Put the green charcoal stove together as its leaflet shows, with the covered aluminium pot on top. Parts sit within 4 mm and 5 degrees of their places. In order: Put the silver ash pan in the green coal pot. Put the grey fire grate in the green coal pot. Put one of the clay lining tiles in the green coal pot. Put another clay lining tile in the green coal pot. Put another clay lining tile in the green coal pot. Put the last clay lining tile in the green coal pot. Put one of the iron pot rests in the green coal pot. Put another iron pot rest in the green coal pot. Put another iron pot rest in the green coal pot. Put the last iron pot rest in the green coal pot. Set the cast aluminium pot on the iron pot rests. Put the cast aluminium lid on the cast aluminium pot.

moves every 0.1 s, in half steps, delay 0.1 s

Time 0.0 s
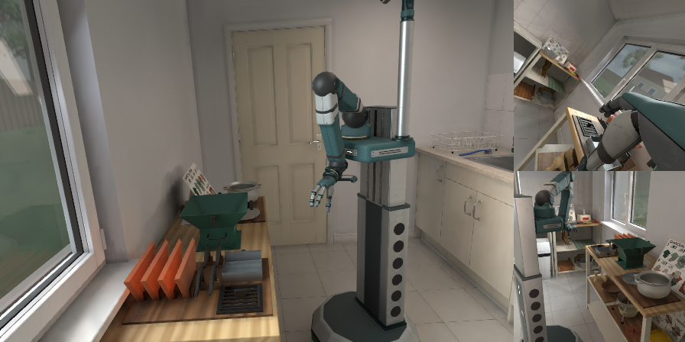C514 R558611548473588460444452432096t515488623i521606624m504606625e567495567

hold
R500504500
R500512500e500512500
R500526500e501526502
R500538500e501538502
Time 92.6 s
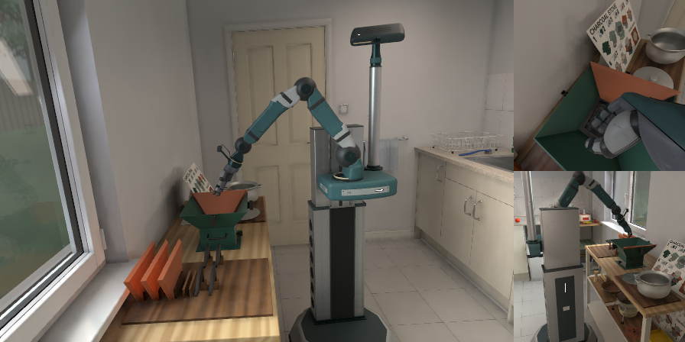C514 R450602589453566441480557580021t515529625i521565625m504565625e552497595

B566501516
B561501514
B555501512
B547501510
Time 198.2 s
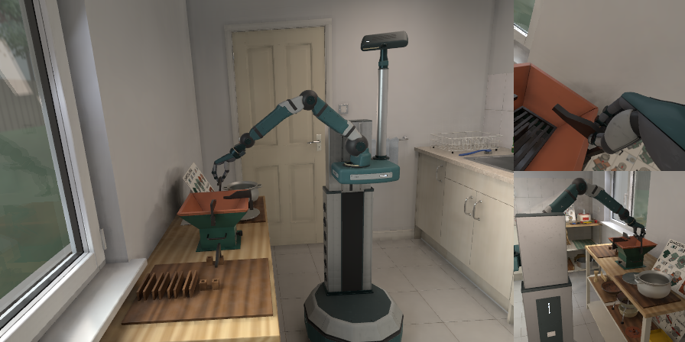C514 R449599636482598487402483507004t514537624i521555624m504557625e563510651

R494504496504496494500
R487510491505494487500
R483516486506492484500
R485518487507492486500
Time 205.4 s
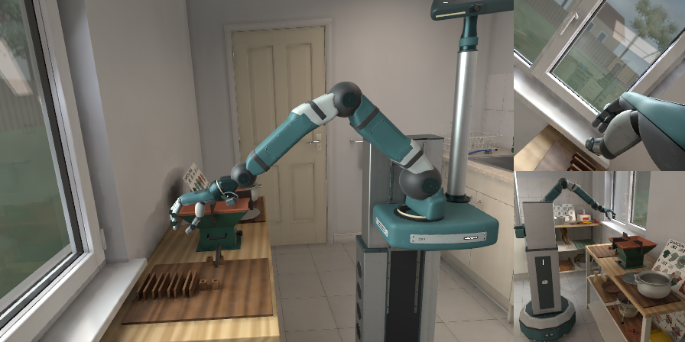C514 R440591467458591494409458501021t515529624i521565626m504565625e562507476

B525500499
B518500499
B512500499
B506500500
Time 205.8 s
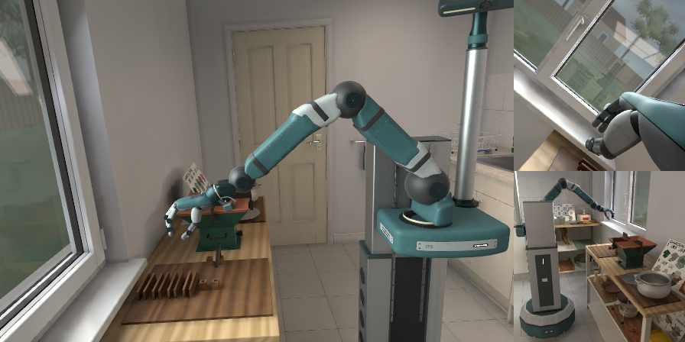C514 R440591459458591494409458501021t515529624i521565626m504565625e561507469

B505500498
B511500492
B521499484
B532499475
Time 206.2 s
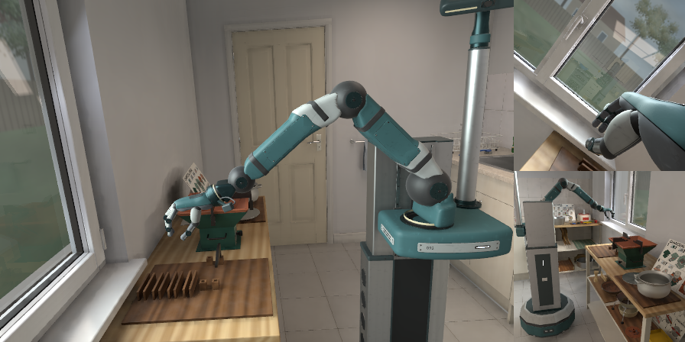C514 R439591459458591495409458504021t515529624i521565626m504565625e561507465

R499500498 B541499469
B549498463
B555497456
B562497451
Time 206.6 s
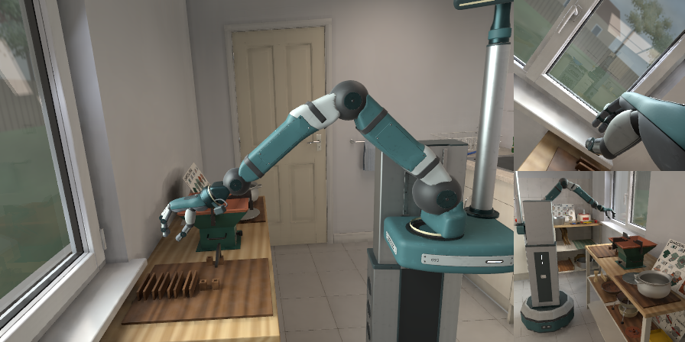C514 R436591459458591499410458512021t515529624i521565626m504565625e558507456

B567497450
B570496447
B572496444
B573496445
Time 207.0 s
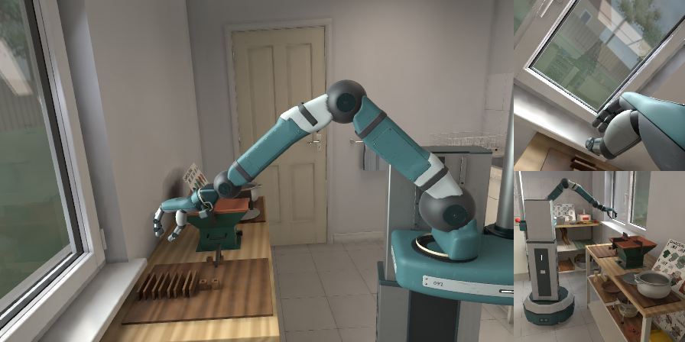C514 R430591459458591506413458525021t515529624i521565626m504565625e551507439

B572496447
B569496447
B564497451
B559497456
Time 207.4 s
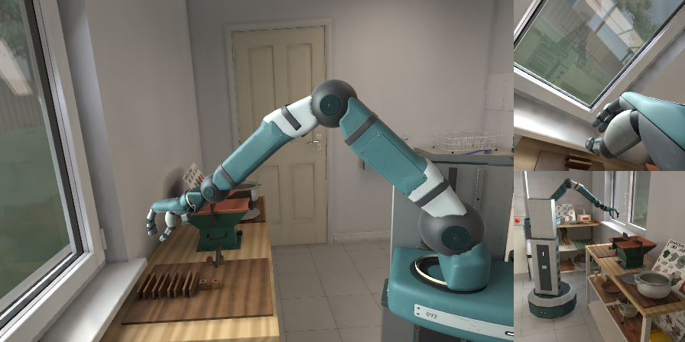C514 R424591460460591513419458540021t515529624i521565626m504565625e538507417

B553498460
B545498465
B536499473
B527499480
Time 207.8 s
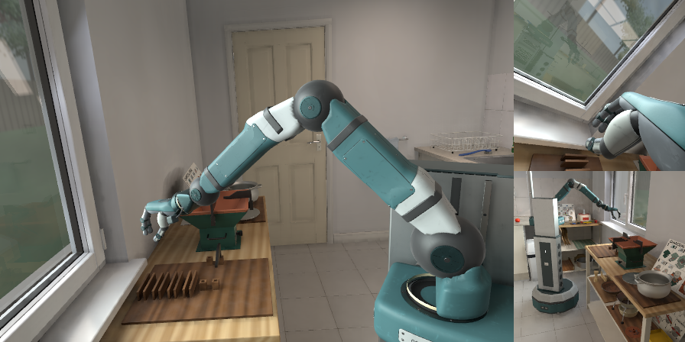C514 R421591462461591517423458548021t515529624i521565626m504565625e531507408

B517499488
R501500497 B507499494
hold
hold
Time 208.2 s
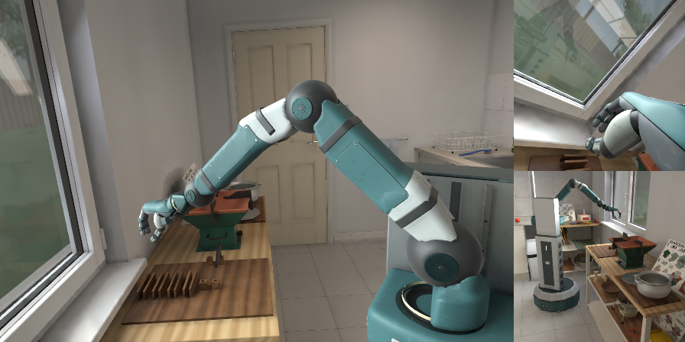C514 R419591461462591518424458550021t515529624i521565626m504565625e527507404

hold
R497500499
hold
hold
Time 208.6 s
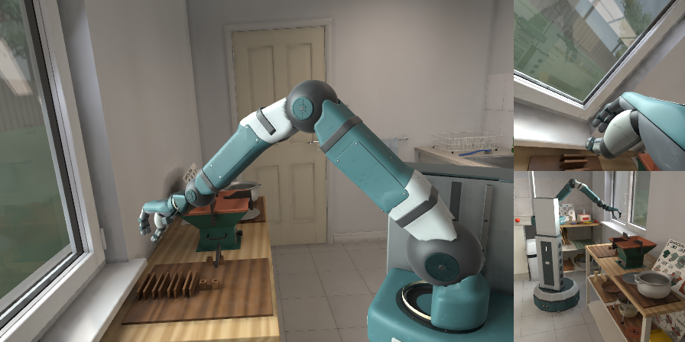C514 R419591461462591518424458550021t515529624i521565626m504565625e527507404

hold
hold
R509508514507498497500 B500500500
R517518532517496494500
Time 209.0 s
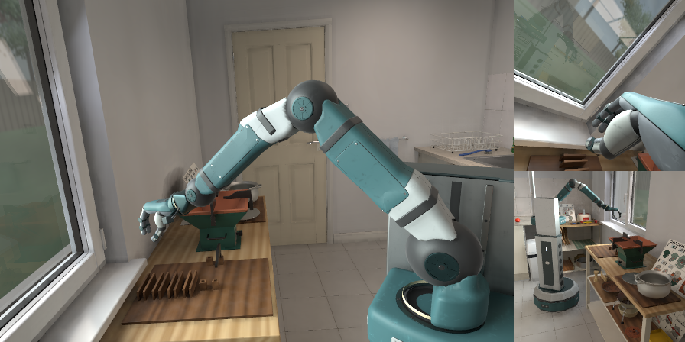C514 R419591462462591518424458550021t515529624i521565626m504565625e527507404

R527532554526494490500
R534542568535492486500
R541550580543490483500
R545554587545490479500
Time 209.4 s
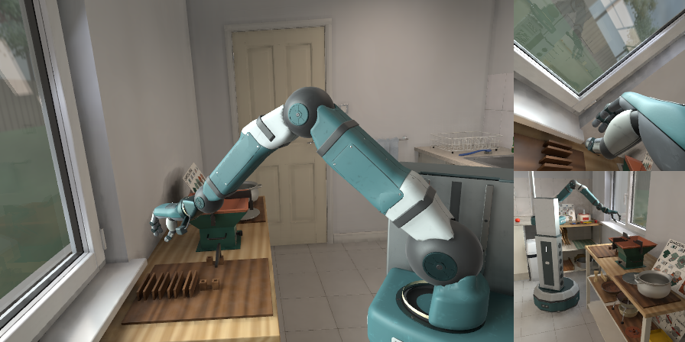C514 R425598474468588535418455536021t515529624i521565626m504565625e526510408

R546556589545492479500
R546556591545492477500
R546554591546492475500
R546554589546494475500
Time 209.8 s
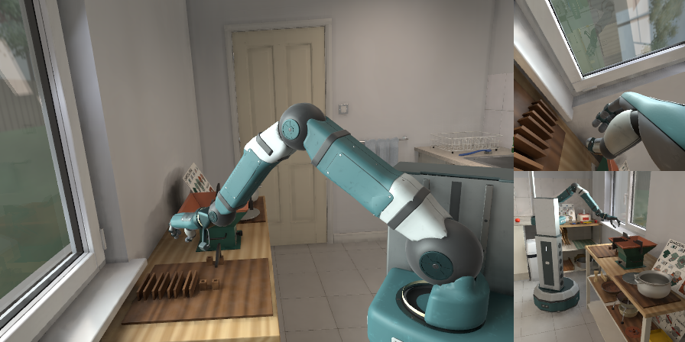C514 R435609493478576561410460517021t515529624i521565626m504565625e524517417

R546556589546494475500
R546556589545496473500
R547554588544496471500
R545554587542496472500
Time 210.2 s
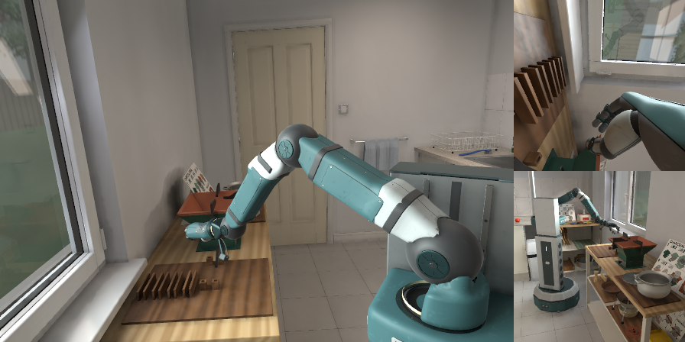C514 R444620513488556582403475503021t515529624i521565626m504565625e523529427

R542552582539498471500
R538548573534498473500
R530534555526500479500
R519522537518500487500
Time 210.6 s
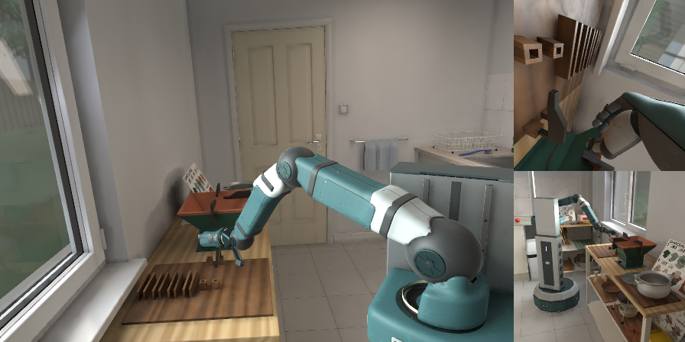C514 R453630529496535594400495497021t515529624i521565626m504565625e523543436

R511510519510500493500
hold
R500500500
hold
hold
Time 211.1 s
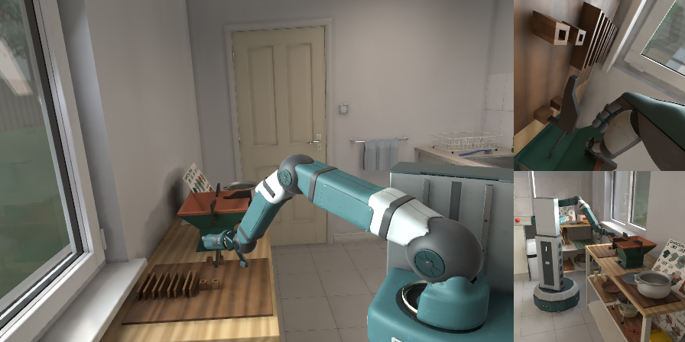C514 R454631533497529596400500497021t515529624i521565626m504565625e524548439

R498520501
R498540501
R498550501
R499546503503500501500
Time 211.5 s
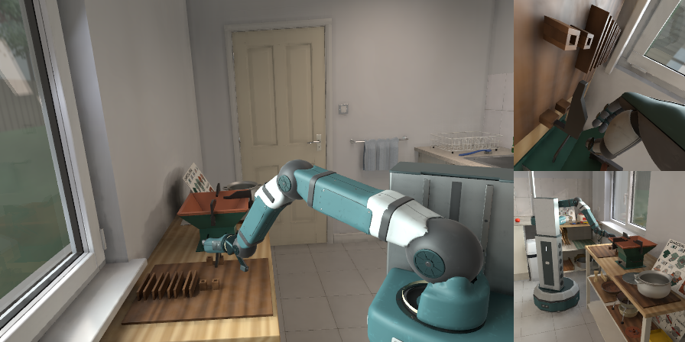C514 R454637533497529596400500497021t515529624i521565626m504565625e523552439

R501540502
R500534500
R499522498
hold
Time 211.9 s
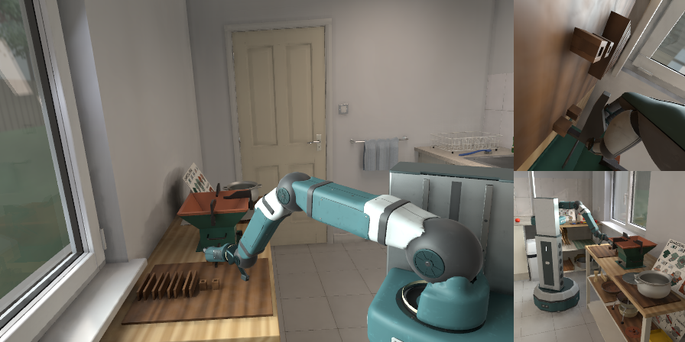C514 R454645534497528596400499497021t515529624i521565626m504565625e522561441

hold
Rt500504500i500494499m500496500
Ri500494499
Rt500504500i500495500m500496500
Rt500504500i500496500m500496500
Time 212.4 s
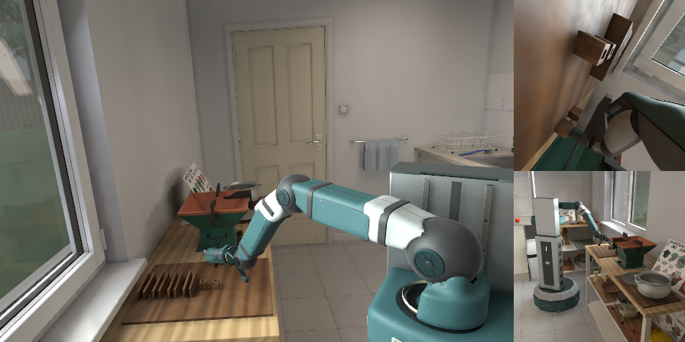C514 R454645534497528596400499497015t515531624i521561625m504562625e522561440

Rt500504500i500496500m500496500
Rt500504500i500495500m500496500
Rt500502500i500501500m500496500
Rt500499500i500501500m500495500
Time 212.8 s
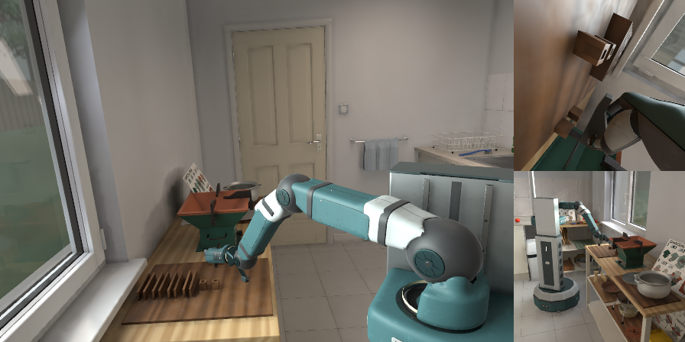C514 R454645534497528596400499497007t515535625i521557626m504558625e522561440

Rt501511496i499492497m500497498
Rt502524491i499484494m501494497
Rt504533485i498479491m501492495
Rt504531485
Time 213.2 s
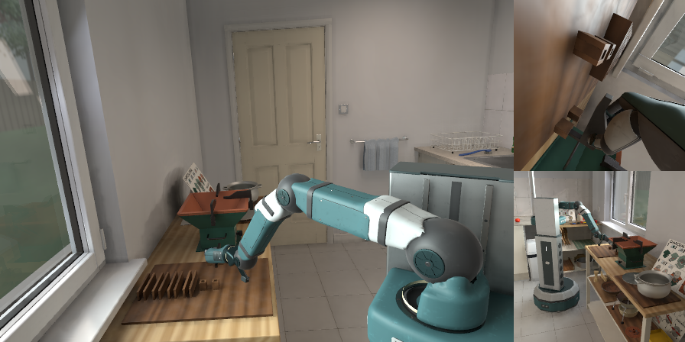C514 R454645534497528596400499497005t515536624i521556625m504556625e522561440

R500500500m500490495
hold
Ri492480490
R502498499
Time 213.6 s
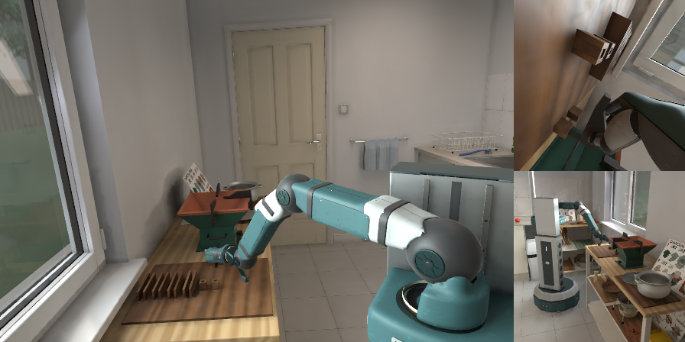C514 R454645534497528596400499497004t516537624i528555625m504556625e522561440

R502478499
R499450498
R500424496500500500500
R499418489
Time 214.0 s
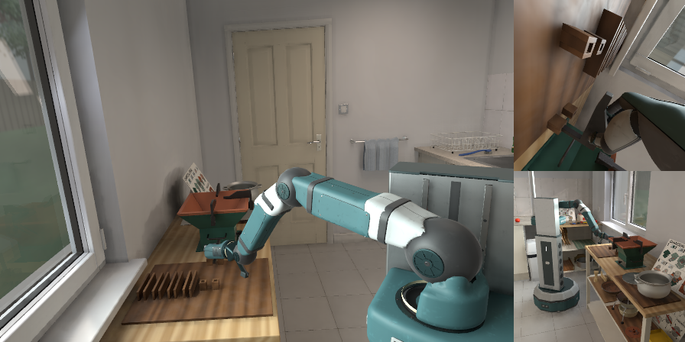C514 R454639533497528596400499497004t516538624i522556625m504556625e522557440

R489420461500496500500
R476430425500490500500
R468444398500486500500
R463454387500484500500
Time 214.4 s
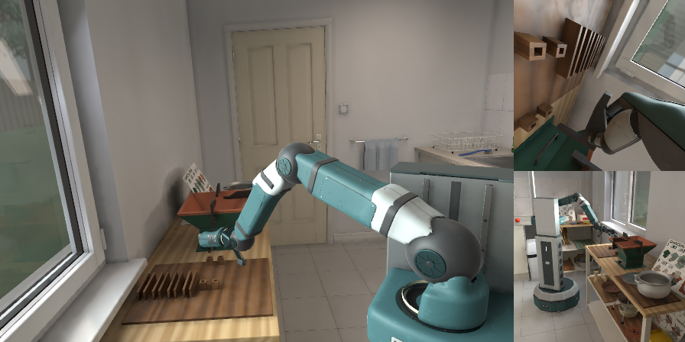C514 R451624522492528596400499492003t516538624i522556625m504556625e523540435

R462462383500482500500
R461464382500482500500
R460464380500482500500
R460462380500480500500
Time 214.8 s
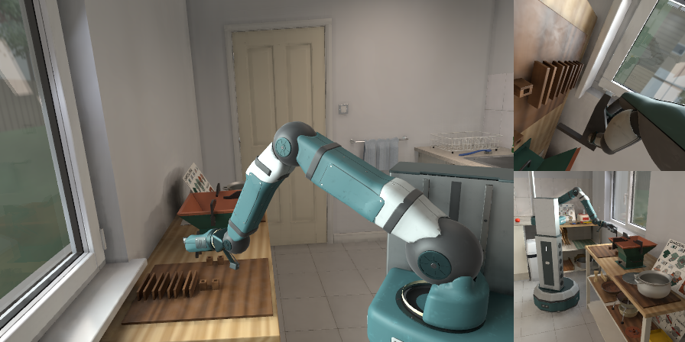C514 R441615495479528593402500478003t516538624i522556625m504556625e520525421

R464462378500480500500
R467460376500480500500
R473460376500480500500
R478460376500480500500
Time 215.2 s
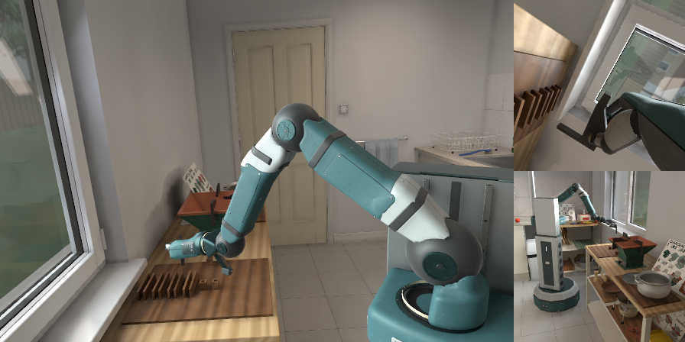C514 R435608473468529590406500466003t516538624i522556625m504556625e520517412

R484460375500480500500
R488458373500480500500
R494458373500478500500t503529487i498478489
R500458372500478500500
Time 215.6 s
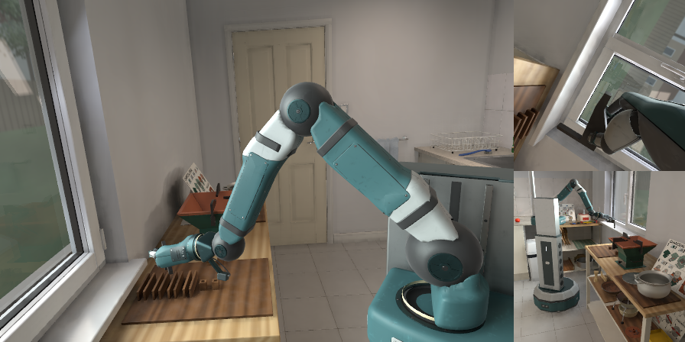C514 R432600447455529585412500453003t516538624i522556625m504556625e524508400

R508458373500478500500
R512458373500478500500
R515458374499478503500
R517458375499476503500
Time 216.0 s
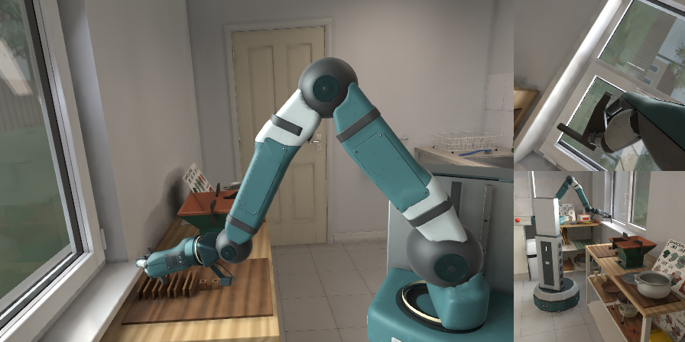C514 R434590418441528575421500438004t515537624i521556625m504556625e533497386

R516458378500476500500
R515460385500478500500
R513468408500482500500
R507478435500486500500
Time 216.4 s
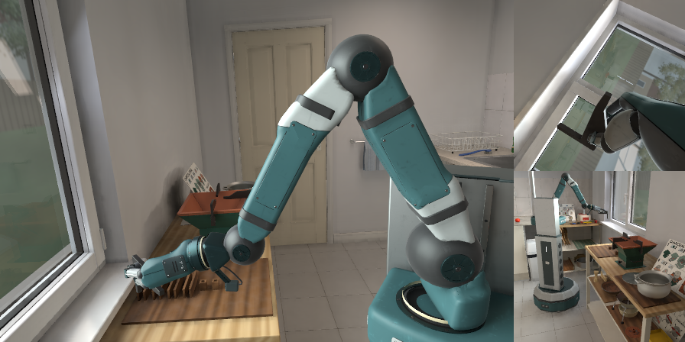C514 R437583397431528567430499428004t515537624i521556625m504556625e541492380

R502488462
hold
hold
hold
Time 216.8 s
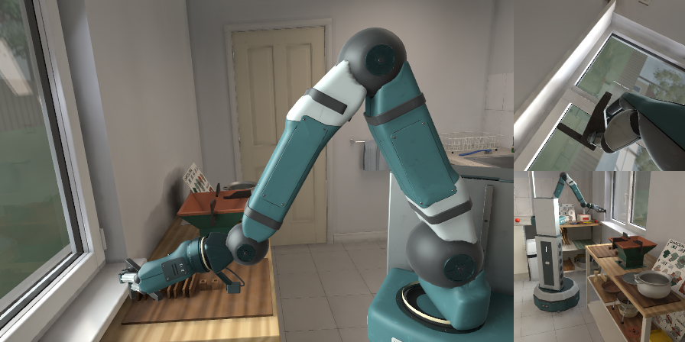C514 R438581391428528563434499425004t515537624i521556625m504556625e545491377

B500500501
B497500508
B492500522
R502498499500500500500 B486500538
B482499551
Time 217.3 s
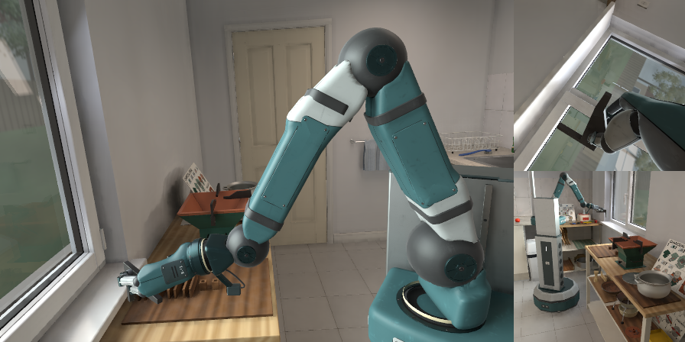C514 R438582388426528561436500423004t515537624i521556625m504556625e546491377

B478499563
B475498570
R502498499 B473498574
R502498499 B473498574
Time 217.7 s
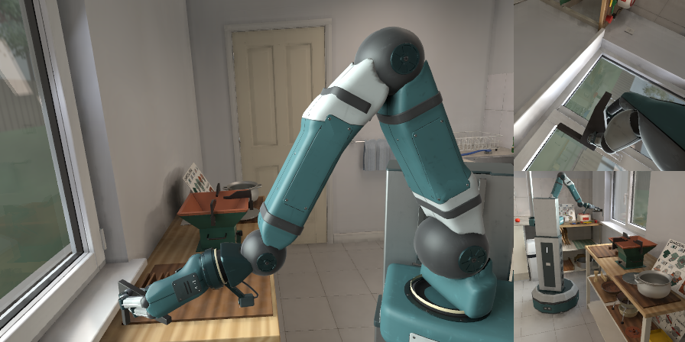C514 R445581370417528548450500413004t515537624i521556625m504556625e553491378

B475498569
B477499563
R500500500500500500500 B481499552
B485499540
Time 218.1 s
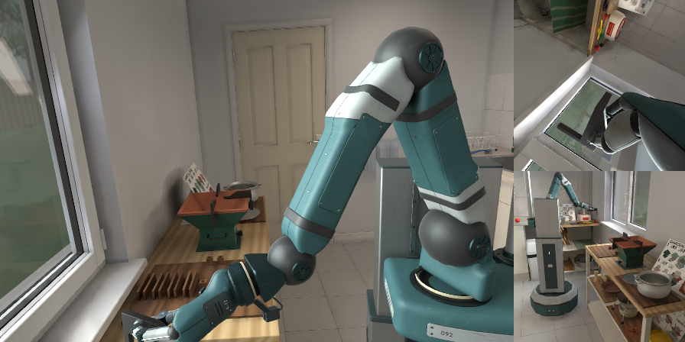C514 R457581351409528530469499405004t515537624i521556625m504556625e561491381

B491500525
R499500498 B496500510
R498498501 B498500502
R498498501 B495500501
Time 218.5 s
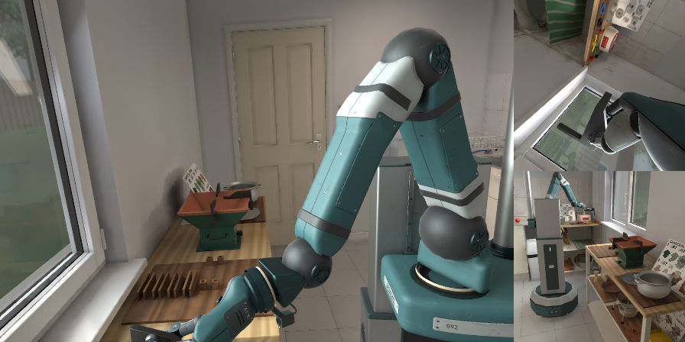C514 R463581345407528522477499403004t515537624i521556625m504556625e564491383

B490500502
B486500502
B482500502
B478500503
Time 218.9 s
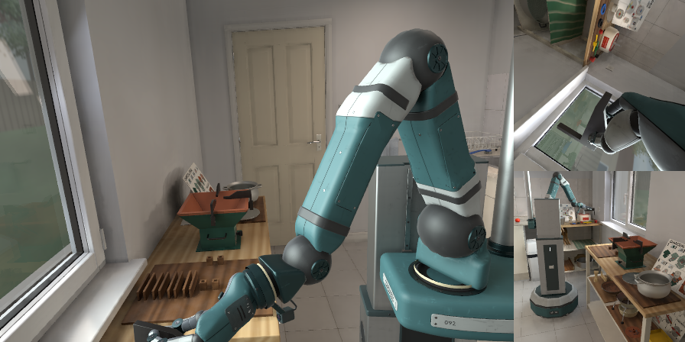C514 R463581349407528522477500403004t515537624i521556625m504556625e565491388

B474500503
B471500504
B468500504
B464500505
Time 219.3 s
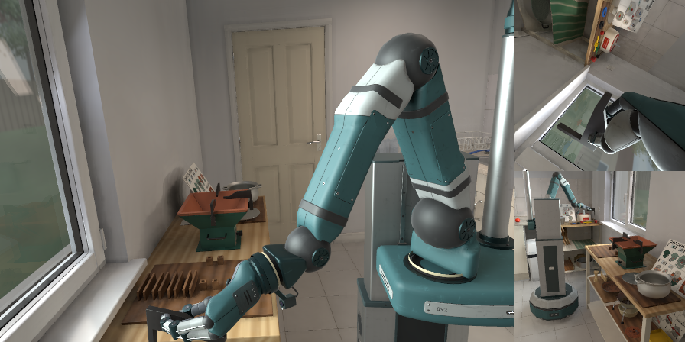C514 R466581358406528521478500402004t515537624i521556625m504556625e566491399

B460500505
B456500506
B453499507
B450499508
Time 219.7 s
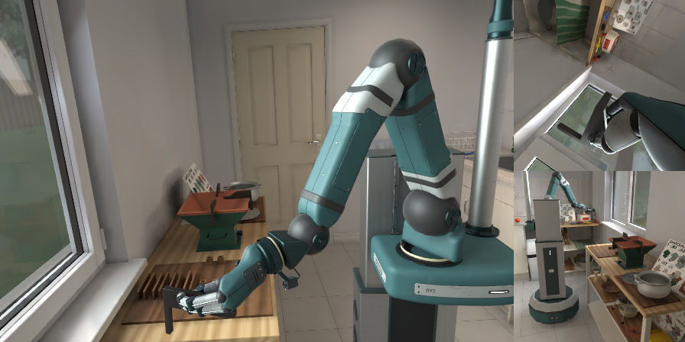C514 R468581371406528520479500402004t515537624i521556625m504556625e568491412

B448499507
B444500506
B442500507
B439499508
